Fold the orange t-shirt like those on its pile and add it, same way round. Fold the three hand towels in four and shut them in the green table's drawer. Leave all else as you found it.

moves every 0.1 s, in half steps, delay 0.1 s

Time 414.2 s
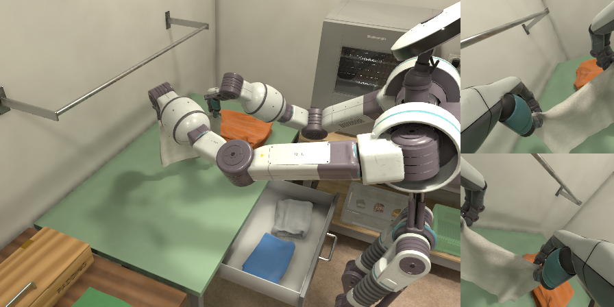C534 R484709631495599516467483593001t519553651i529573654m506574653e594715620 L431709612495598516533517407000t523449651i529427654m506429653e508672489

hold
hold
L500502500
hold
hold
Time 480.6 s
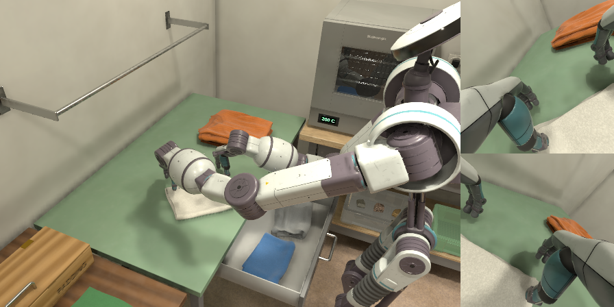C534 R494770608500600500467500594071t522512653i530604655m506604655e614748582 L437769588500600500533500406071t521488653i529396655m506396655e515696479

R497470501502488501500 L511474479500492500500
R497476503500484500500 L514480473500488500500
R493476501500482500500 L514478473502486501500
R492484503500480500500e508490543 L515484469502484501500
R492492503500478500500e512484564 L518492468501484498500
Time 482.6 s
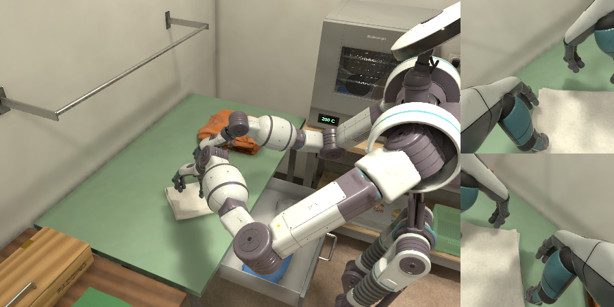C534 R478759602498600501402498521071t522512653i530604655m506604655e615735613 L463759558498600502589503455071t521488653i529396655m506396655e522705435

R478504484499466502500 L530504487498472499500
R479504482499466502500 L528506490498474499500
R482506481497468501500 L527508492498476499500e506514511
R482506481498468499500 L527506494498476499500
R482508481498468499500 L525508493498476499500
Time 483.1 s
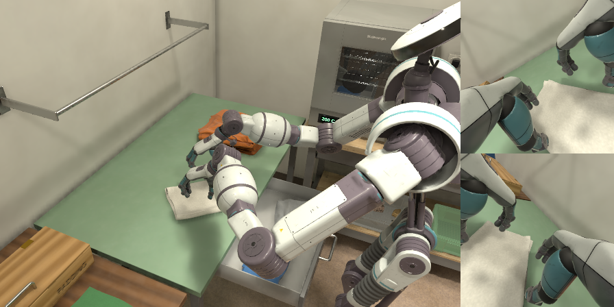C534 R473760598498600500400498490071t522512653i530604655m506604655e610730617 L470760555498600501598502479071t521488653i529396655m506396655e525710436

R482506481499470502500 L523508497498476499500
R486508481500472500500 L520508498497476501500
R486508481500472500500 L520508500497478501500
R486506483498474499500 L520508500498478499500
R490508483498476499500 L519510502498480499500
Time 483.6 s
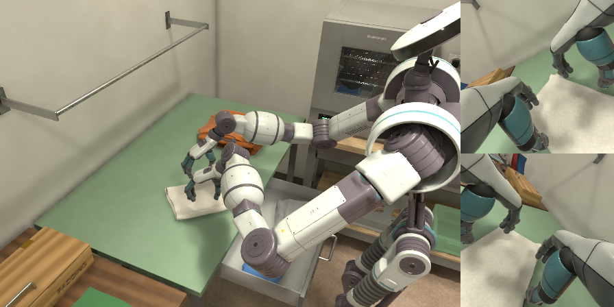C534 R469762593498600500407498463071t522512653i530604655m506604655e604726618 L476762554498600500600502500071t521488653i529396655m506396655e528715440

R489508485500476500500 L515508500498480499500
R491508485500478500500 L513506501500482500500
R493506486498480499500 L512506503500484500500e503506519
R495502491 L506506501
R497502497499496502500
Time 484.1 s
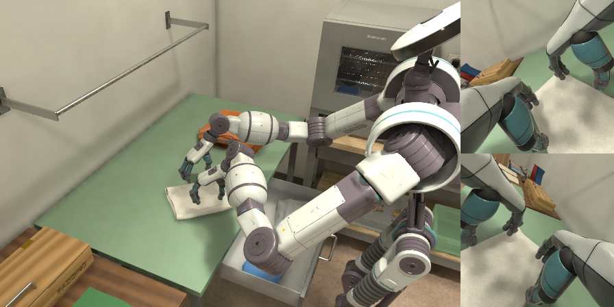C534 R467764589499600499416498446071t522512653i530604655m506604655e598722616 L480764554498600500599502517071t521488653i529396655m506396655e530719445

R500502500
L502500501
hold
hold
R503514499501498498500 L501514503
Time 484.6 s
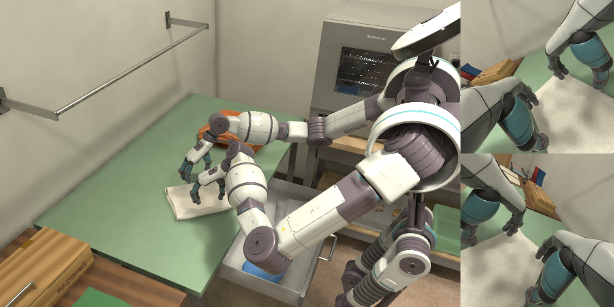C534 R466764589498600499416497445071t522512653i530604655m506604655e598722616 L480764554498600500599502517071t521488653i529396655m506396655e530719445

R503526499501496498500 L502524505
R504534500500494500500 L504532506
R504530500500494500500 L505530509
R503528499500494500500 L505528509
R503526499 L502526505
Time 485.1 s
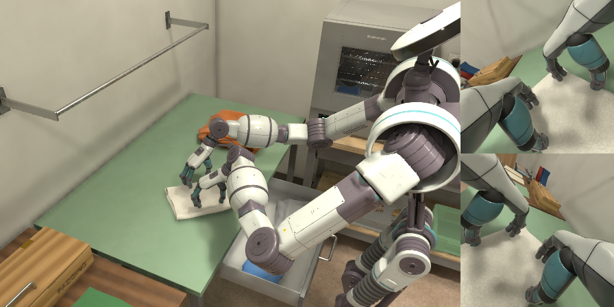C534 R467771589499600499419498442071t522512653i530604655m506604655e599723615 L481771556498600500599502517071t521488653i529396655m506396655e531721447

R500524500500498500500 L501522503
R500520500 L502518501
R500514500 L500514500
R500510500 L500510500
R500508500t499500500 L500506500
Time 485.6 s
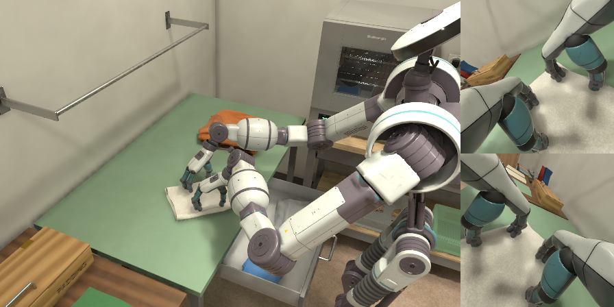C534 R467775589499600499420498440071t522512653i530604655m506604655e599724614 L481775556498600500599502517071t521488653i529396655m506396655e533723448

L500506500
L500506500
R500506500 Li501501500m500501500
hold
Lt500500501
Rt500502500i500498500m500498500 Lt500498501i500502500m500502500
Rt500505500i500495500m500495500 Lt500495500i500505500m500505500
Ri500495500 L500506500t500496500m500505500
Ri500495500m500495500 Li500505500m500505500
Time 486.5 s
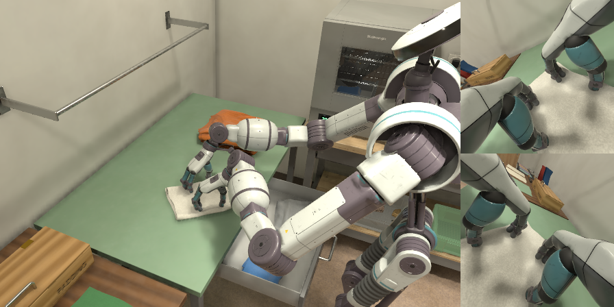C534 R468776588499600499420499441069t521513653i530602655m506602655e599724614 L481776556498600500599502517068t521487654i530398655m506398655e533723448

R498506499t500504500i500495500m500495500 Lt500496500i500505500m500505500
Rt500504500i500495500m500495500 Li500505500m500505500
Rt500505500i500495500m500495500 Lt500496500i500505500m500505500
Ri500495500m500495500 Lt500495500i500505500m500505500
Rt500505500i500495500m500495500 Li500505500m500505500
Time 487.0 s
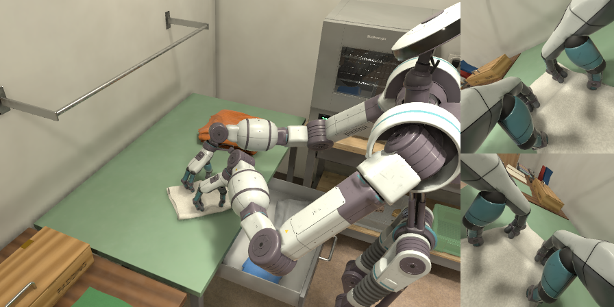C534 R468776588499600499420499440059t521516653i530594655m506595654e598724614 L481776556498600500599502517059t521484653i530405655m506405655e533724448

Rt501505500i500495500m500495500 Lt500495500i500505500m500505500
Rt501505500i500495500m500495500 Lt500495500i500505500m500505500
Rt501505500i500495500m500495500 Lt500494500i500505500m500505500
Rt500506500i500495500m500495500 Li500506500m500505500
Ri500495500m500495500 Lt501494500i500506500m500505500
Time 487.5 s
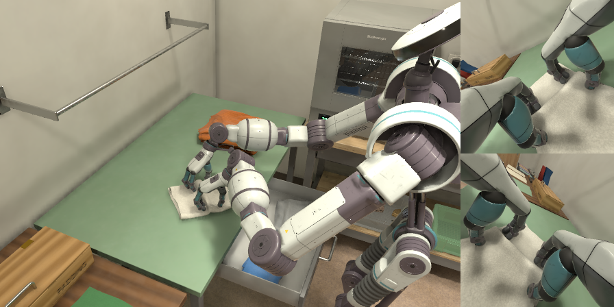C534 R468776588499600499420499440047t521520653i530587655m506588654e598724614 L481776556498600500599502517048t521480654i530412655m506412655e533724448

Rt500506500i500495500m500495500 Lt501494500i500506500m500505500
Rt501506500i500495500m500495500 Lt501494500i500506500m500505500
Rt501506500i500494500m500495500 Lt500493500i500506500m500505500
Rt501506500i500494500m500495500 Lt500493500i500507500m500505500
Rt500506500i500494500m500495500 Lt500492500i500507500m500505500
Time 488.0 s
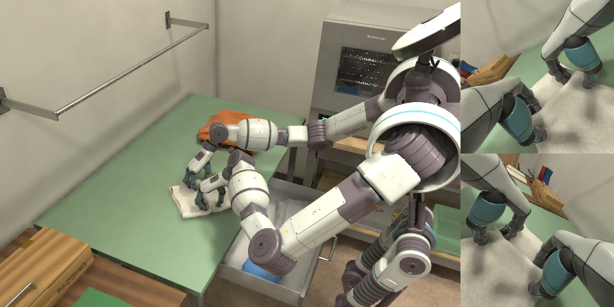C534 R468776588499600499420498440034t521526654i530580655m506582654e598724614 L481775557498600500599502517035t521474654i530419655m506419655e533723448

Rt500507500i500494500m500495500 Lt500492499i500508499m500505500
Rt500507500i500493500m500495500 Lt500492499i499508499m500506500
Rt501507500i500493500m500495500 Lt500493499i499508499m500506499
Rt501508499i500492499m500495500 Lm500506500
Rt501509499i500491499m500494500 Lt500495500i500507500m500505500
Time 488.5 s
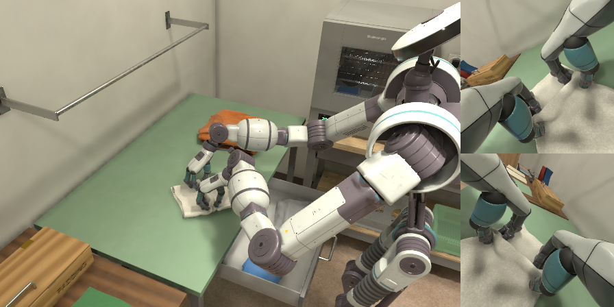C534 R468776588499600499420498440020t521533654i530572656m506575655e598724614 L481775557498600500599502517017t521465653i530428655m506427655e533723448

Rt500503499i500491498m500494499 Lt500494500i500507499m500505500
Ri499497499m500494499 Lt500494500i500508499m500506499
Rm500493499 Lt500498499i500504498m500506499
R500508504500500500500t501504499i499498499m500499499 Li500503499m500506499
Rt501515497i500490497m500496498 Lt500498499m500506499
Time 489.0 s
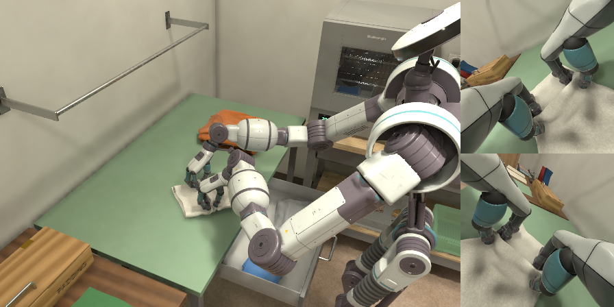C534 R467776588499600499420498440015t521533654i530567655m506570655e598724613 L481775557498600500599502517011t521463654i530433656m506431655e533723448

Rt502525493i499483494m500493496 Lt501492498i499505498m500502498
Rt503532490i499479491m500490495 Lt502481496i499512496m500505497
Ri499480491 Lt503472491i499518492m500508495
Ri499480491 Lt503470490i499520491m500510495
Rt503530490m501490496 Lt503471490i499520491
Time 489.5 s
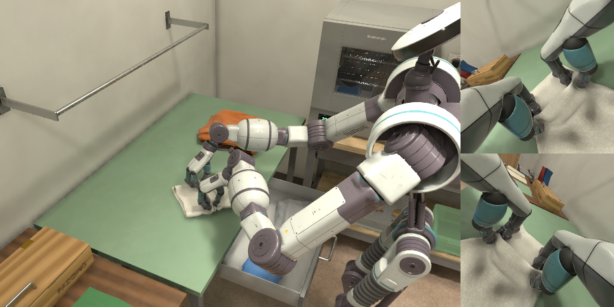C534 R468776588499600499420498440009t521537653i532563655m506569654e599724613 L481775557498600500599502517005t521460653i530435655m506434654e533724448

hold
Ri501480492m501489496 Li497520492m501510496
Li493517493
Rt504531489i500479491 Lt501471489m501510496
Ri493482492m501489495 Lt502469489i494518492m501510496
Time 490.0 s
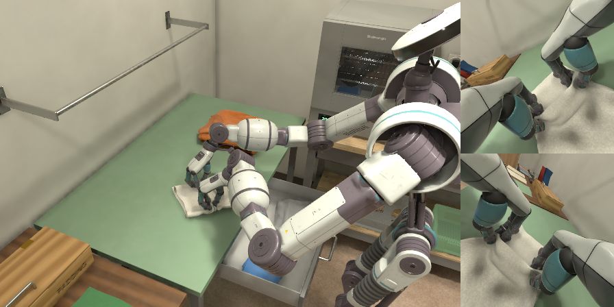C534 R468776588498600499420498440007t522537653i536561655m506568655e599724614 L481775557498600500599502517002t523460653i535438655m505436654e533723448

Rt503532489
Ri499479491
Rm500489495 Li501522490m501510495
Rm500488495 Lt504469489i503522491
Rt505533489
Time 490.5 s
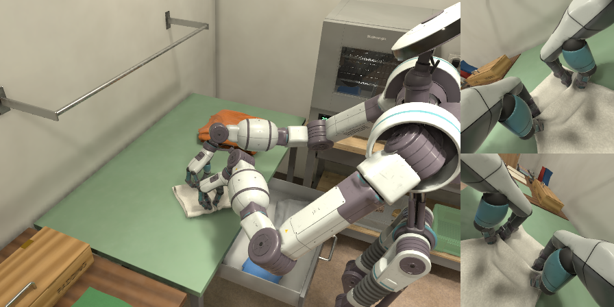C534 R468776588499600498420498440008t520537653i529562655m506568655e599724613 L481775557498600500599502517002t521459653i526437655m505437654e533723448

Lm502510495
Lt503467488
Lm502510495
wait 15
R499500506 L502502496
R499490506 L501494498e493492497
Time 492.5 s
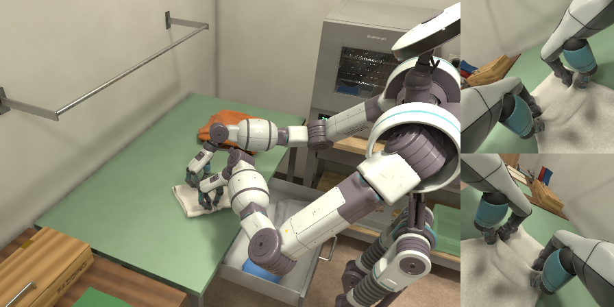C534 R468776588499600499420498440008t520537654i529562655m506568655e599724613 L481775557498600500599502517001t522460654i530438655m506438655e533723448

R498480506 L501484498m501511495
R498472506 L501476498
R500466504 L502468496
R500464504 L502466496
R500464504 L500466496
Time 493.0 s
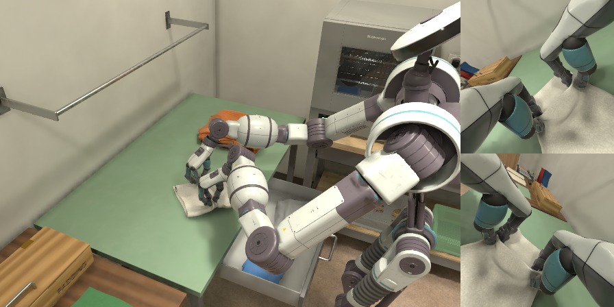C534 R468769588499600499420498440008t520537654i529562655m506568655e598723615 L481769557498600500599502517001t522460654i530438655m506438655e531722448

R500466504 L500468496
R498468504 L502470496
R498470504 L501470498e489486500
R500476504 L501476498
R500480504 L499480497
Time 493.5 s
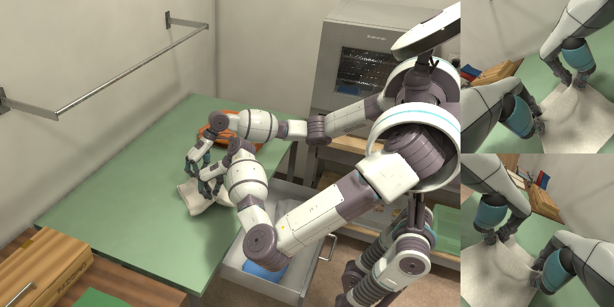C534 R468761588499600499420498440008t520537654i529562655m506568655e598721617 L481761557498600500599502517001t522460654i530438655m506438655e529719448

R500490504
L500498496
hold
hold
hold
R501486503499504502500 L498488495497504501500
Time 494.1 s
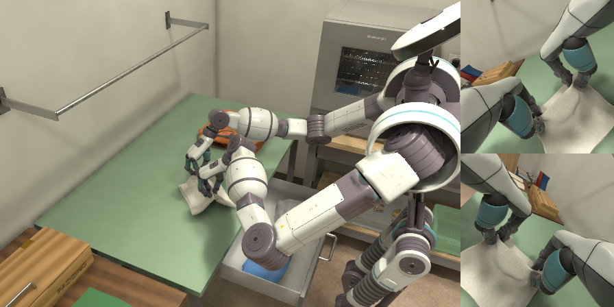C534 R468758588499600498420498440008t520537654i529562655m506568655e597720618 L481758557498600500599502517001t522460654i530438655m506438655e529718448

R502474501499508502500e506496511 L495476491499508502500
R503466499499512502500 L490468487499512502500
R504466495499514502500 L490468483500514500500
R506466496499516502500 L490466483499514502500
R506464496499518502500m501488494 L486464481499516502500
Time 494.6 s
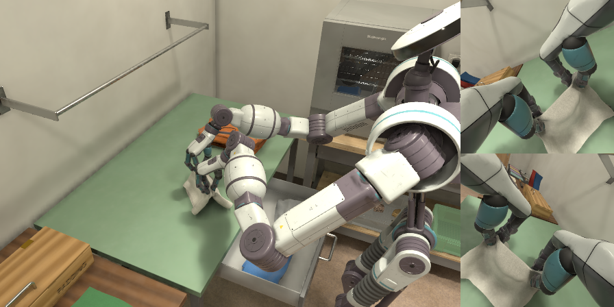C534 R468752586497600498415496448008t519537654i529561655m506568655e599720619 L479751555497600500600503508001t523460654i530438655m506438655e527715445

R507466494499520502500 L484466482499520502500e486470461
R508472491499522502500 L483472480499522502500e486468455
R507476488499524502500 L480476476501524503500
R508478486499526502500 L478478475501526503500
R508478482501528503500t506534489 L474478474502526501500
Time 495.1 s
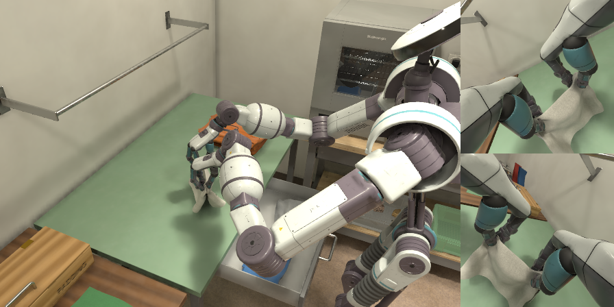C534 R470744584495600497406494466007t518537654i529561654m506568655e602723619 L474744550494600500599506489001t523460654i530438655m506439655e524708435

R510482481501528503500 L474482474502528501500
R509486478499528502500 L473486471501530503500
R508488475499528502500 L473488471501530503500
R509492473501528503500m500487494 L472490473502528501500
R509496473501528503500 L474494474502528501500
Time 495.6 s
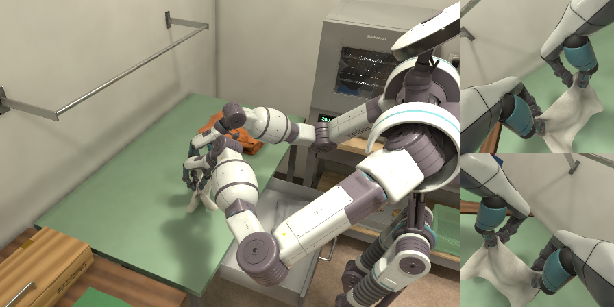C534 R472739577492600498401492491007t517537654i529561654m506568656e603727614 L467739544492600503593508464001t524460654i530438655m506439655e523701422

R507496473501524503500 L478496475502526501500
R508500471502522501500 L480498474501524503500e503472458
R509502473502520501500e496508483 L482502475502522501500
R509502473502518501500e496502494 L484502476502518501500
R508500477502516501500e494496498 L485500479502516501500
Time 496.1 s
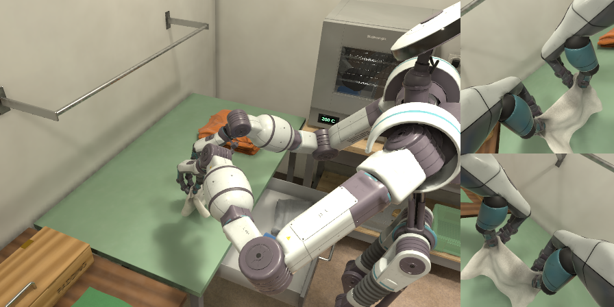C534 R474739570490600501401490513007t515537654i529560654m505569656e603732607 L462739538492600505583509445000t524459654i530438655m506440654e524695412

R507504479500514500500e496496498 L489500480502514501500
R504502486e497498501 L493500486502508501500
R502500496500502500500e499500502
Re499500502
R501498503
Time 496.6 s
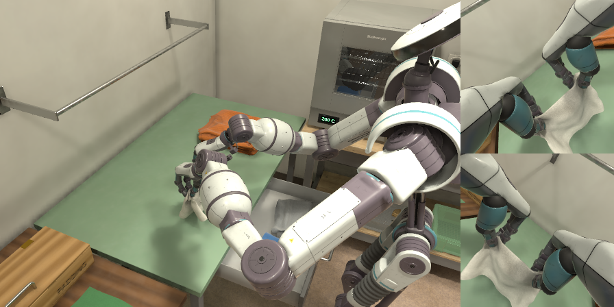C534 R475740566490599502403490521007t515537654i529560654m505569656e603732606 L461740536492599507579510439000t524459654i530438655m506440654e525693407

hold
hold
hold
hold
hold
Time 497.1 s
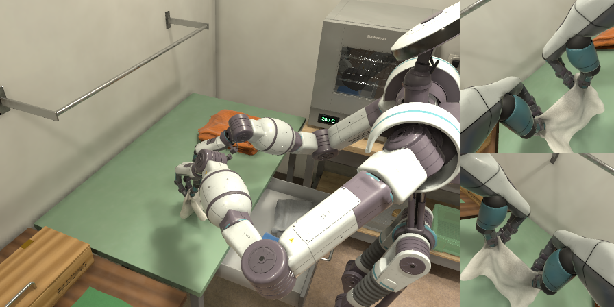C534 R476739566490599502403490521007t515537654i529560654m505569656e603732606 L461739536492599507579510439000t524459654i530438655m506440654e525692407

hold
hold
hold
hold
hold
